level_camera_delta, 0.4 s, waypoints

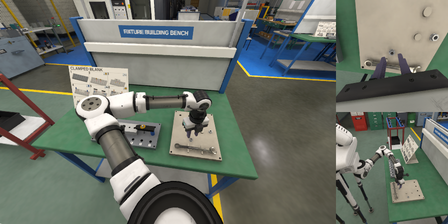R 128 493 340, 0 100 0, 96 0 27, 33. Base. Head 8 44. Camera 549, 0 70 72, 100 0 0

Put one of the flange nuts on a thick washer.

R500539501500500501500 B500500500
